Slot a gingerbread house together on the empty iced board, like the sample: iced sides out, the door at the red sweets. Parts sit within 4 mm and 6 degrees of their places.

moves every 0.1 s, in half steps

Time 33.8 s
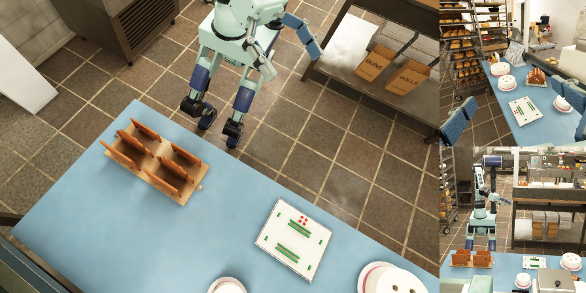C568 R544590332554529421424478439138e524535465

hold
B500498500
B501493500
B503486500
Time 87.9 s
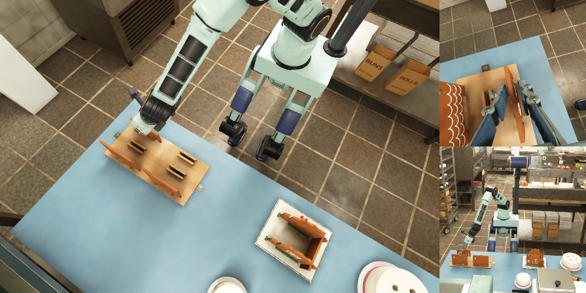C568 R439689348459587526551499586025e518565364

R500500500
hold
hold
hold
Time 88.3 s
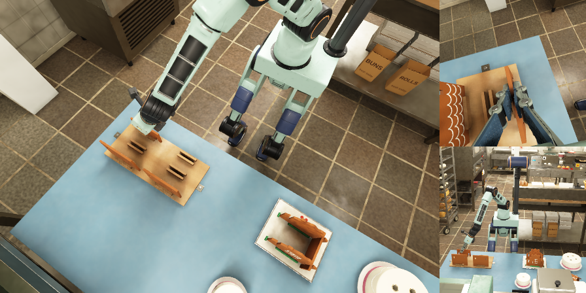C568 R439689348459587526551499586006e518565364

R500496500
R500480500
R500464500
R500454500
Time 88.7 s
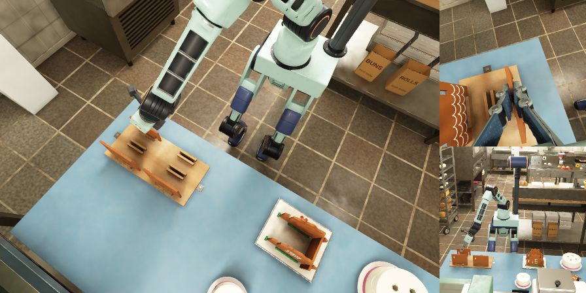C568 R439686348459587526551499586006e519563366

R500450500
R500450500
R500458500
R500476500
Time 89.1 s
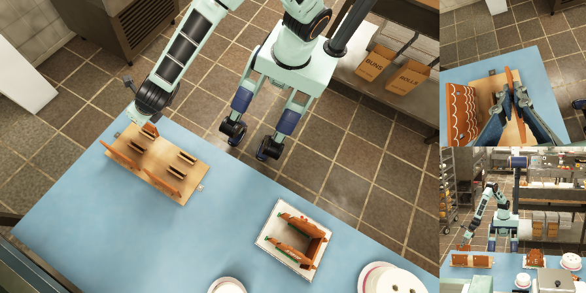C568 R439675347459588525551499586006e522558370

hold
hold
R520496482500492500500
R544490459500484500500
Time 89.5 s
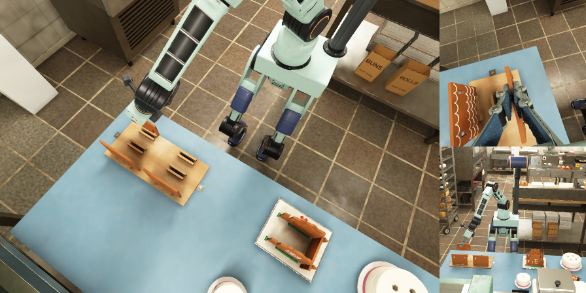C568 R441674346459588524549499587006e523556370

R565484443500478500500
R576482432500474500500
R580482428500470498500
R582482427500470498500
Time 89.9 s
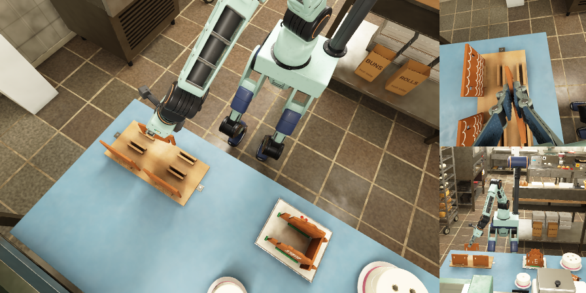C568 R456670332454587516531499595006e533551369

R582484427500470498500
R582486429500470500500
R582486429500470500500
R582486429500470498500
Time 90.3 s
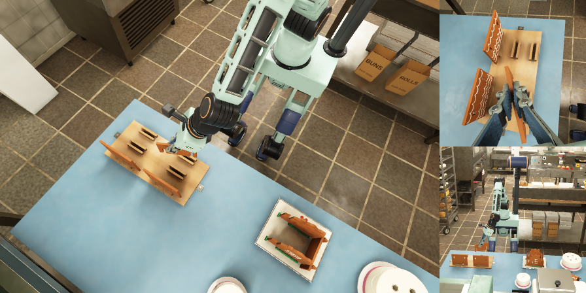C568 R474667317452587505509499600006e542547369

R582488427500470498500
R582488429500470500500
R586488429500470500500
R586488431500468500500
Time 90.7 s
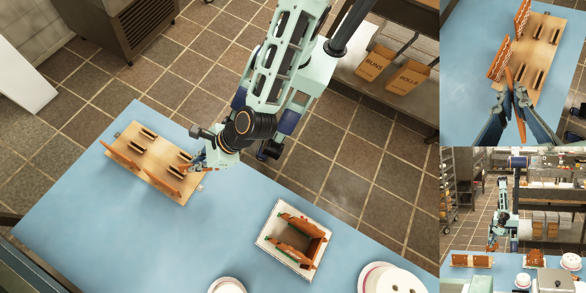C568 R493664301452588495486499599006e548545368

R586488433500468498500
R590488435498468498500
R592488437498466500500
R593488440500464500500
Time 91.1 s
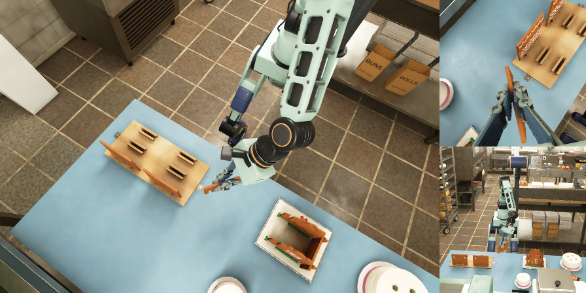C568 R512661287455588483462499593006e553544367

R593488440500466498500
R593490442500466498500
R593490442500464500500
R593490442498464500500
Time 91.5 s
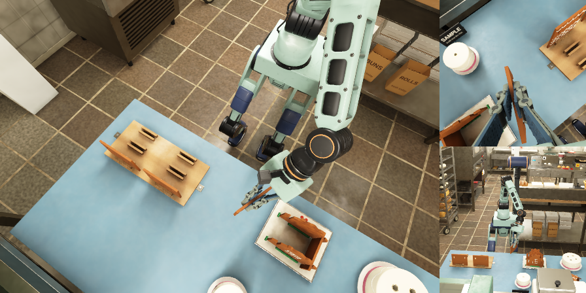C568 R532659274461588472439498579006e557545364

R593492442498464498500
R591494441498464498500
R587502445500466500500
R578514452500470500500
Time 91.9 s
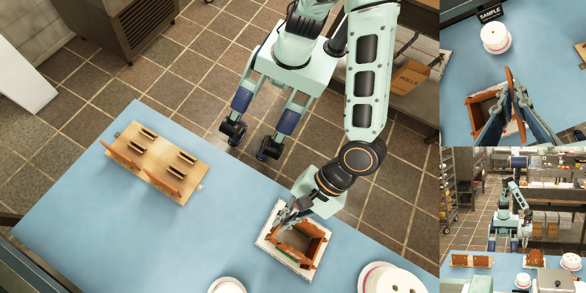C568 R552658262470588463421499561006e559548359

R549530470498480500500
R519536488
R504524496
hold
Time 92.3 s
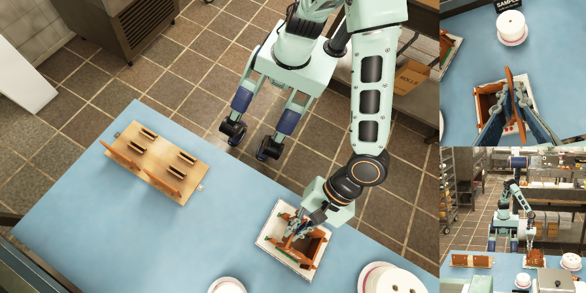C568 R559664258474588460415499553006e560551355

hold
hold
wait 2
R500504502
R500510502502498500500
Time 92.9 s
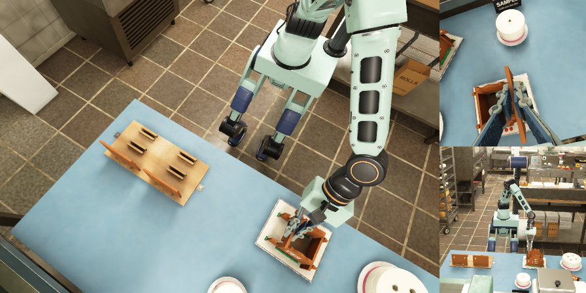C568 R559665258474588460416499554006e560551355

R502512500
R502510500
R502510500
R500512500
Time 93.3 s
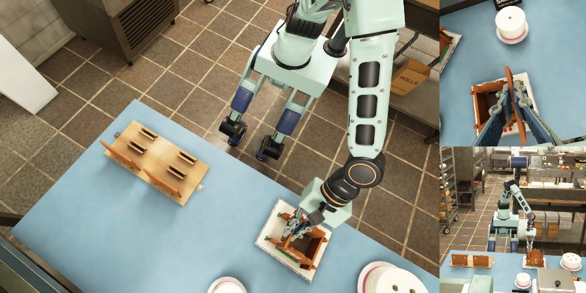C568 R559667258474588460415499553006e560552353

R500514500
R500512500
R500510500
R500510500
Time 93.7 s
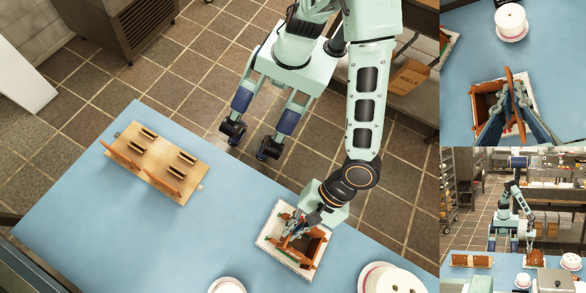C568 R559670258474588460415499553006e560553352

R500512500
R500512500
R500510500
R500510500
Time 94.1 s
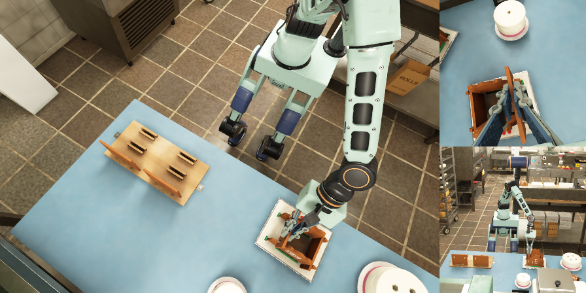C568 R559672258474588460415499553006e560554351

R500512500
R500512500
R500512500
R500510500
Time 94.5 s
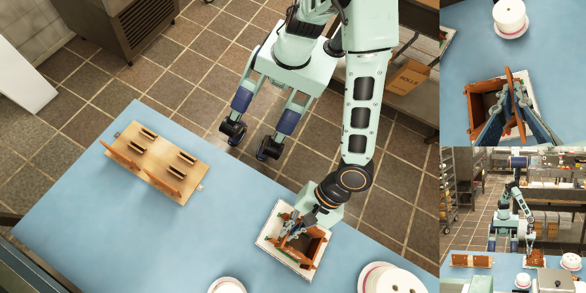C568 R559675258474588460415499553006e561555349

R500510500
R500508502
hold
hold
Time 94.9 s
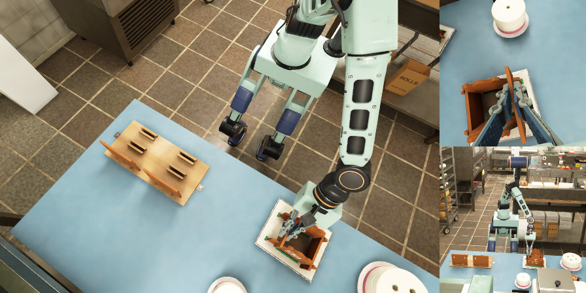C568 R559676258474588460415499553006e561556349

R500500500
hold
R502502498
R502504498
R502506500
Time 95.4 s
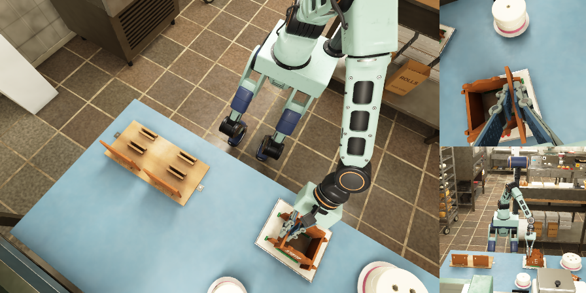C568 R560677258474588460415499553006e561556348

R500508500
R500510500
R500512500
R500512500500500502500
